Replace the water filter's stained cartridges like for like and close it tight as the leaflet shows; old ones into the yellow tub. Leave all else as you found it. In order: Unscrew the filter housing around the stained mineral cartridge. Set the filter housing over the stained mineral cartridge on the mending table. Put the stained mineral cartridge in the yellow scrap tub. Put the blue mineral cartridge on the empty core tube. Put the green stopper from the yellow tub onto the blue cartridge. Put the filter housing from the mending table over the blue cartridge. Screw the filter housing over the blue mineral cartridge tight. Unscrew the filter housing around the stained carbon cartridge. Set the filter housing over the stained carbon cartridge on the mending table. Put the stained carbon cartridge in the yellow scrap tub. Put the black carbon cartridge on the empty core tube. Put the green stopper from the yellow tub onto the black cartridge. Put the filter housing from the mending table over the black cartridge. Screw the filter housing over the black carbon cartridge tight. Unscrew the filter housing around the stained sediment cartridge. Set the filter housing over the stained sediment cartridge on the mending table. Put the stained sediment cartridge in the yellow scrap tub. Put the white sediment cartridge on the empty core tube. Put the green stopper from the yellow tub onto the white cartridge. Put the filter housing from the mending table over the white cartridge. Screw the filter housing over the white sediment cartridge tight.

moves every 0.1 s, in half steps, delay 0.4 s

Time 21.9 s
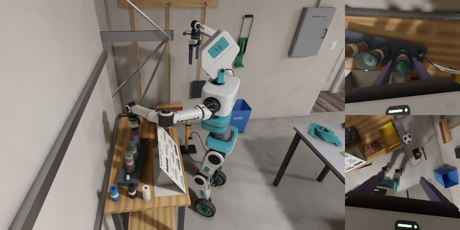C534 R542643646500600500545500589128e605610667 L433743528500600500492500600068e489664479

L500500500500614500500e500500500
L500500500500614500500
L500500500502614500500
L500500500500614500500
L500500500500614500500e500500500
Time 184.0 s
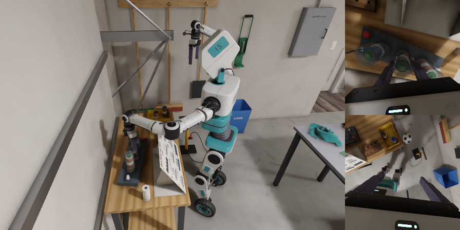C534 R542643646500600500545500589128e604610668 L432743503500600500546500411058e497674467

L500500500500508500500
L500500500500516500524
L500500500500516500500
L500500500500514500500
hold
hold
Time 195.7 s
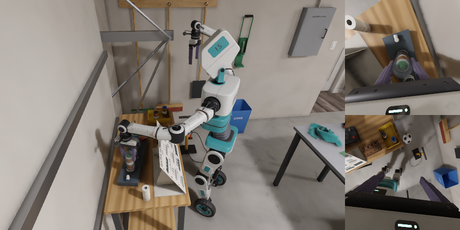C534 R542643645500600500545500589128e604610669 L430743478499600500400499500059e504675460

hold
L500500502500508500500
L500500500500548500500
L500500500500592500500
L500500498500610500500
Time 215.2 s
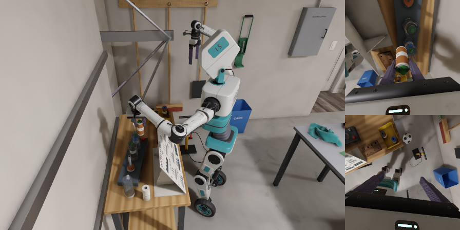C534 R542643646500600500545500589128e604611668 L447710529499593537400499500042e504673460

L538538606500514500500
L538538604502514500500
L538538604502514500500
L538538604502514500500
L538538606502512500500
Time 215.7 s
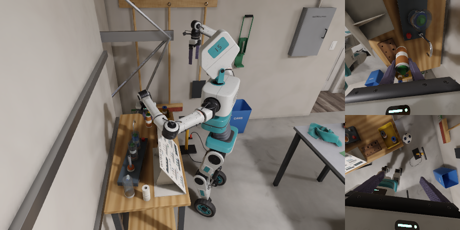C534 R542642645500600500545500589128e604611668 L459719559505593537401500513042e493675472

L538538606500512500500e462508582
Re500500502 L538536604500514500500
L536536604502514500500
L536538604502512500500
L538540604502512500500
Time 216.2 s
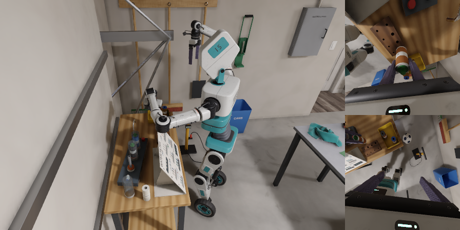C534 R542643646500600500545500589128e604611668 L470730587510593536403500526042e482679492

L536536604502514500500
L535534598502512500500
L528528577502510502500
L519520553502506502500
L506508527
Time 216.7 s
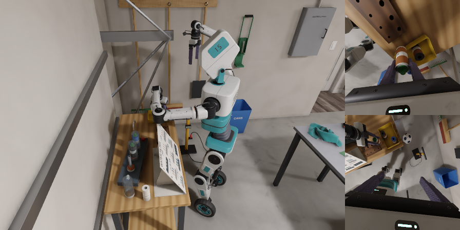C534 R542643646500600500545500589128e604611668 L481740616515593535408501539042e478683518

L501502508500500500500
hold
hold
hold
L498522498
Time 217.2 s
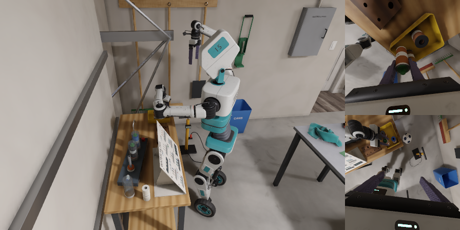C534 R542643646500600500545500589128e604611668 L485745629516593534410500543042e479685531

L498546498
L500562498
L500562500
L500546500
L500524500500500500516
L500510500
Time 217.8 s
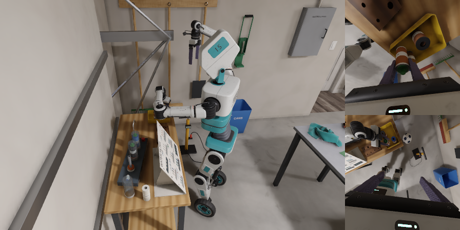C534 R542643646500600500545500589128e604611668 L485751628516593534410500543042e480689531

hold
hold
hold
hold
L500472500
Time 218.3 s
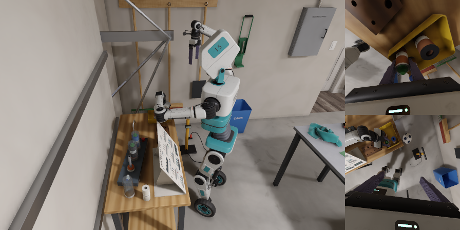C534 R542643646500600500545500589128e604611668 L485760628516593534410500543057e481692531

L500442500
L500416500
L499402494500500500514
L496400473498496502500
L493412447498490502500
L489432416496484501500
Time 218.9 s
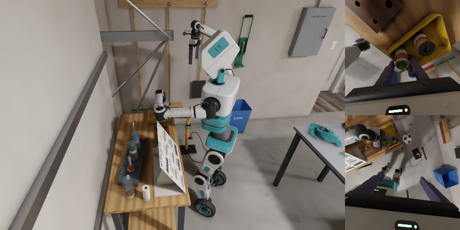C534 R542643646500600500545500589128e604611668 L485752628516593534410500543058e480687530

L487450393494480501500
L486460385492478501500
L486460383492478499500
L486458383492478499500
L486460383492478499500
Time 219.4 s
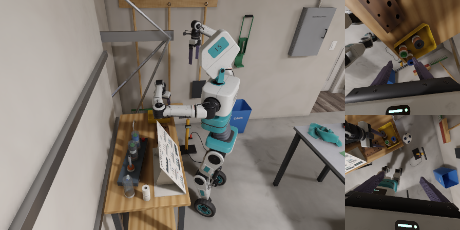C534 R542643646500600500545500589128e604611668 L483729614511594534406499534072e478676514

L484460383492478501500
L486460383492480499500
L486460383492480499500
L486460383492478499500
L486460383492478499500
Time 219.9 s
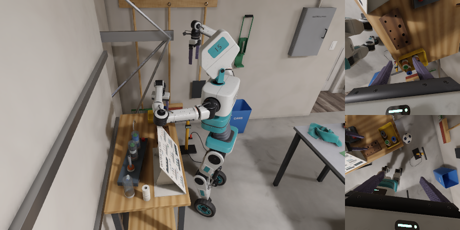C534 R542643646500600500545500589128e604611668 L479717582503595530401499513072e484671487

L486460381490478499500
L487466379490478497500
L485476379492476497500
L485488377492476497500
L485496375490476499500
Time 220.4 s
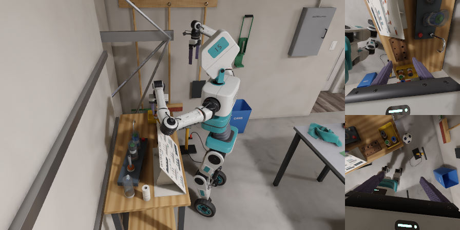C534 R542643645500600500545500589128e604611668 L474706550497597524400499493072e498670466

L485502373490476499500
L487502377492478497500
L489502389492480497500
L489502404492482497500
L489502408494482497500
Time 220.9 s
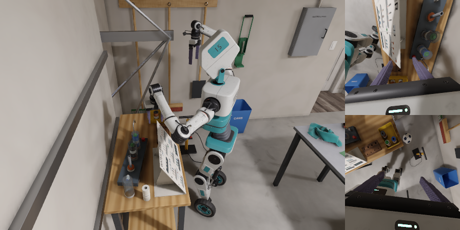C534 R542643645500600500545500589128e604611668 L470701517494598517404499471072e514673452

L489502404494480497500e534496487
Re502496502 L490502398492480497500e534488487
L489504389492480497500e534486491
L488508381492478497500e529486492
L488524383492478497500e531480492
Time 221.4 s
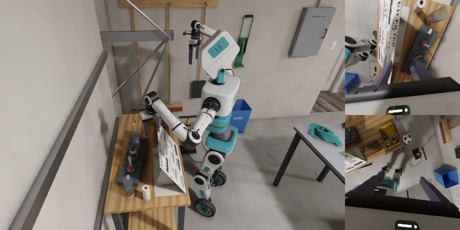C534 R542643646500600500545500589128e604610668 L466701489495599511411500454072e525674447

L487546389494478497500e535470493
L488566399494480497500e529464496
L490582410494482497500
L491594418494484499500
L491598422496486499500
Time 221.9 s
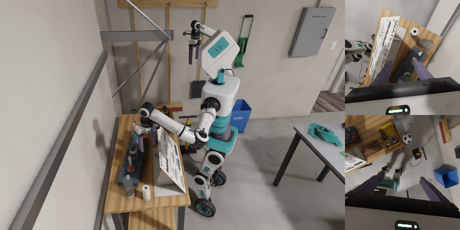C534 R542643646500600500545500589128e604611668 L463706458497600505422501437072e534668444

L493598436496488499500
L494598457496492499500
L497586477498496500500
L499568494
L500538500
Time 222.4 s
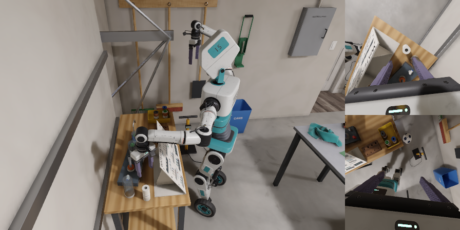C534 R542642645500600500545500589128e604611668 L460729434500600501433501425072e535666444

L500514502
hold
hold
hold
L502522502
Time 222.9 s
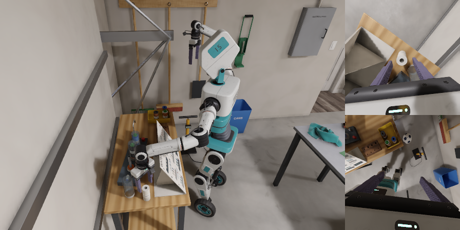C534 R542643645500600500545500589128e604611668 L460747430500600500435500424072e533667445

L504546503
L502560502
L500560500500500500460
L500544500500500500460
L500524500500500500460
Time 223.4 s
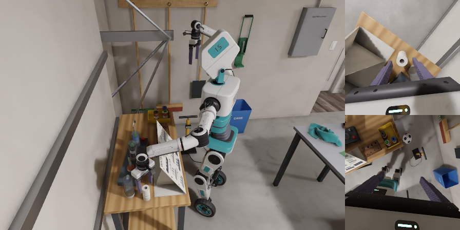C534 R542643646500600500545500589128e604611668 L460751430500600500435500424072e532667445

L500510500500500502463
hold
L500502500500500500500
hold
hold
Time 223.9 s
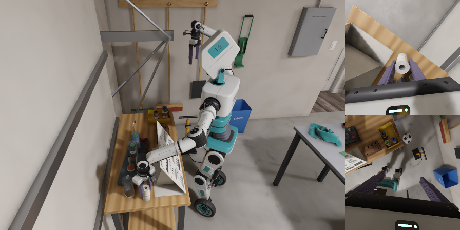C534 R542643646500600500545500589128e604611668 L460761430499600500435500424042e530669445

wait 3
L500478500e508500497
L500452500e519500495
L500424500
L500408500
L499402504500502498500
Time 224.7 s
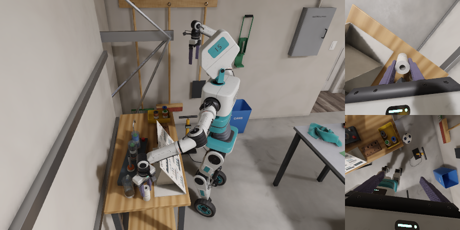C534 R542643646500600500545500589128e604611668 L460761431500600500435500424042e530669445

L494404511500510498500
L477418535500536500500
L457436561500562500500
L447452579500578500500
L441462589500586500500
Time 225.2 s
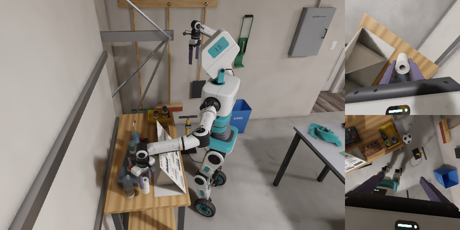C534 R542643646500600500545500589128e604611668 L460738431499600500434500425042e534667444

L441466591500590500500
L441466589500590500500
L439464588500588500500
L441466589500588500500
L444478583500584500500
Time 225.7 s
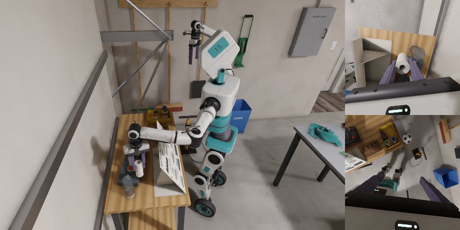C534 R542643646500600500545500589128e604611668 L448723450499600500402500481042e520672449

L452492572500574500500e445500549
L469516546500546500500
L487534520500520502500
L497528504
hold
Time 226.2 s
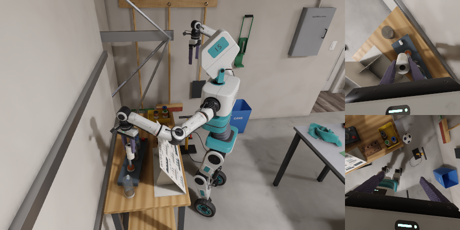C534 R542643646500600500545500589128e604611668 L433715474501600501419500559042e499678465

L500500500
hold
hold
hold
hold
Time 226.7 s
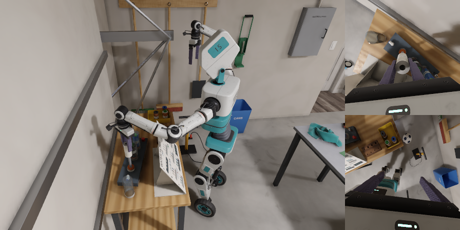C534 R542642645500600500545500589128e604611668 L430720478500600500429500570042e499679465

L500502500
L500506500
L502510500
L502512500
L500512500
L500512500
L500512500
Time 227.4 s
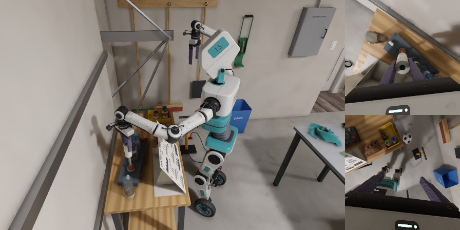C534 R542643646500600500545500589128e604611668 L430721478500600500429500570042e499679465

L500510500
hold
hold
L500504502
L500522500
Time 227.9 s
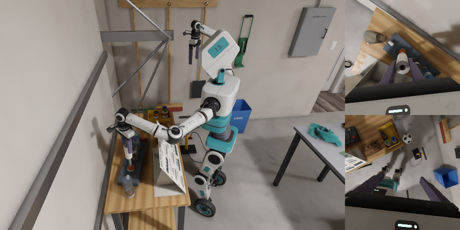C534 R542643646500600500545500589128e604611668 L430724478500600500429500570042e500680464

L500544500
L500560500
L500566500
L500564500
L500560500
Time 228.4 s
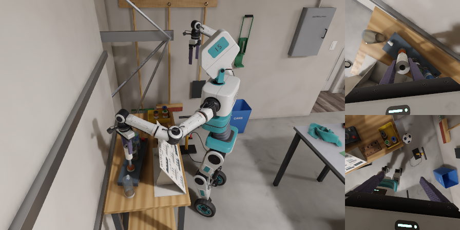C534 R542643646500600500545500589128e604611668 L430728478500600500429500570042e501681463

L500542500
L500522500500500500516
L500508500
hold
hold
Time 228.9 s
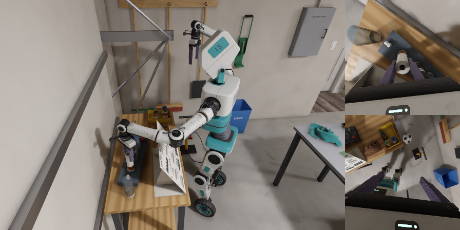C534 R542643645500600500545500589128e604611668 L430745478500600500429500570042e503684462

L500500500
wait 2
L500476500
L500446500
L500420500500502500500
L503410506500506500478
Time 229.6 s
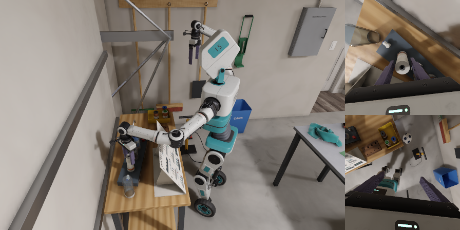C534 R542643646500600500545500589128e604611668 L430747478500600500429500570058e503684462

L512424532500522500500
L520446561500544500500
L528470589500562500500
L536488606500574498500
L539498612500578498500
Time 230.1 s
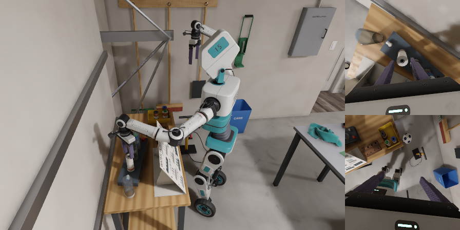C534 R542643646500600500545500589128e604611668 L431729480500600501431499573058e501681463

L537502612500580498500
L539502612500580498500e474502529
L539502612502578498500e471494532
L537502612502578498500e471488534
L537504614502578498500e466482544
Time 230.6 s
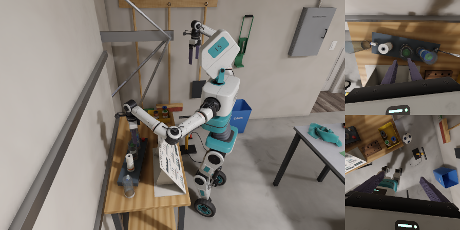C534 R542643646500600500545500589128e604611668 L440723506499600500489500599036e497682467

L537508612502578498500e465484550
L537512612502578498500e466490554
L537516610502578498500e465496564
L537520610500578500500e465506574
L537522610500578500500e469508576
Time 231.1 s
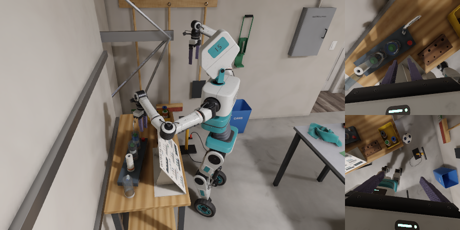C534 R542643646500600500545500589128e604611668 L451724536500600499560500580036e489679478

L537522610502578500500e473494581
L535522610502576498500e479492580
L535522610502576498500e482494588
Re500502500 L535522610502578500500e489502593
L535522610502578500500
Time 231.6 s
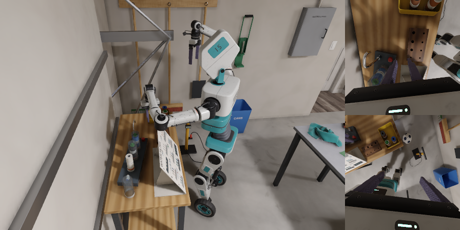C534 R542642646500600500545500589128e604611668 L462729567500600499599500517036e480679499

L537520610502578500500
L537524608502576500500
L535522608502576500500
L534522602502572500500
L527518582502558500500
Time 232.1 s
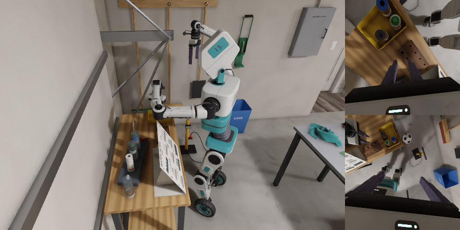C534 R542642645500600500545500589128e604611668 L472735597501600499584499446036e478679526

L518512557502540500500
L508506527502520502500
L501502508502506502500
hold
hold
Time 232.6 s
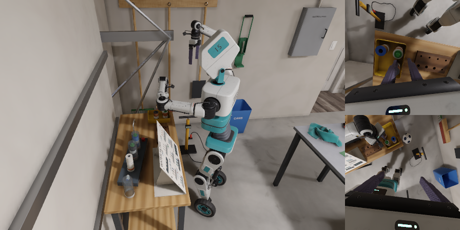C534 R542643646500600500545500589128e604611668 L481740623500600499535499406036e484680550

hold
hold
hold
L500520498500500498500
L500538498
L500534498
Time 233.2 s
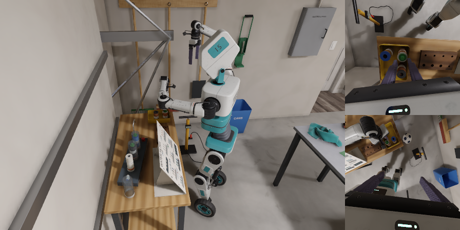C534 R542643646500600500545500589128e604611668 L482741625499600500530500405036e485680550

L500518500502500500464
L500508500
L500504500500500500500
hold
hold
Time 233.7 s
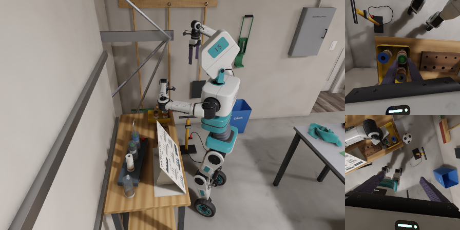C534 R542643646500600500545500589128e604611668 L482747625500600500530500405036e485683549

hold
L500474500
L499446496500498500500
L491432475500484500500
L483434449500466500500
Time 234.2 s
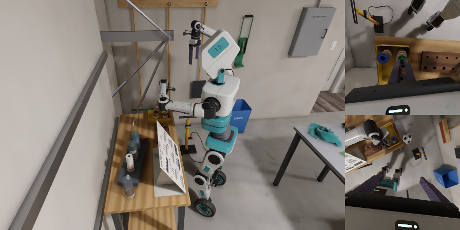C534 R542643646500600500545500589128e604611668 L482748625500600500530500405013e485683549

L473452418500448500500
L466472394498434498500
L463482386498426498500
L462482384498424498500
L462482384498424498500
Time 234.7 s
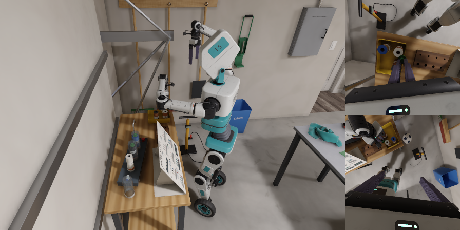C534 R542643646500600500545500589128e604611668 L478732614499600501552501414012e481676539

L462482384498426500500
L464482384498426500500
L463482386498426500500
L461482386498426500500
L462482384498426500500
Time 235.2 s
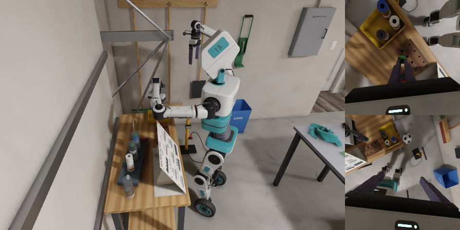C534 R542643646500600500545500589128e604611668 L467727582500600501595500469012e478676509

L464482384500426500500
L463482386500424500500
L463482386498424500500
L461484386498426500500
L462490384498426500500
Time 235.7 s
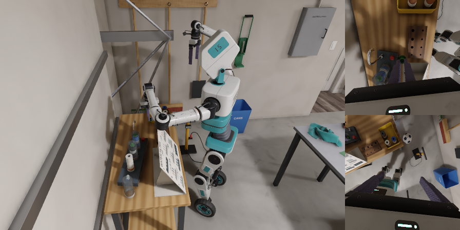C534 R542643646500600500545500589128e604611668 L456722551500600501592500539012e486675484

L462494384498426500500
L462500384498426500500
L462502384498426502500
L464504384498424502500
L464504384498426502500
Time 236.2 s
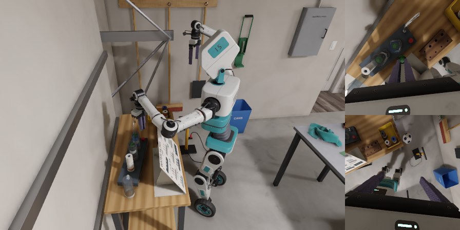C534 R542643645500600500545500589128e604611668 L445718519500600501543499590012e496674468

L465512390498430502500
L467524403498438502500
L479538436498460500500
L490544472500482502500
L495530493
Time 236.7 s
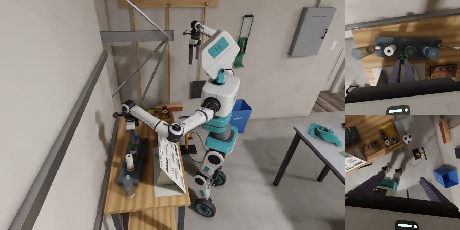C534 R542643645500600500545500589128e604611668 L435720488500600501474500597012e502675462

L498510500
hold
hold
hold
hold
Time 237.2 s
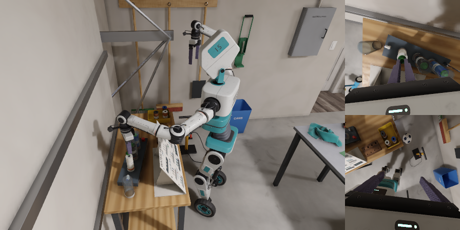C534 R542643646500600500545500589128e604611668 L432728479499600500456500590013e503676461

hold
L500502502
L500508502
L502512500
L500510500
L500510500
L500512500
L500512500
L500510500
